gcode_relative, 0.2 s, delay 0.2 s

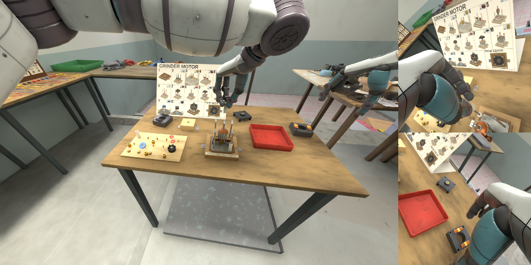R 725 -450 220, 0 1 -100, 87 49 0, 63, tips 21 1 153, 21 114 155, 9 55 93. L 723 -62 210, 3 3 -100, -75 -66 -4, 1, tips 21 -47 153, 34 -68 155, 9 -68 154. Base. Head 4 38. Camera 265 6 419, 79 6 -61, 7 -100 0

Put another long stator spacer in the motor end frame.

T1 G91 G1 X0.0 Y0.0 Z0.0 A0.0 B0.0 C0.0 S62.8
T2 G91 G1 X0.6 Y-6.4 Z-13.9 A0.0 B0.0 C0.0 S0.0
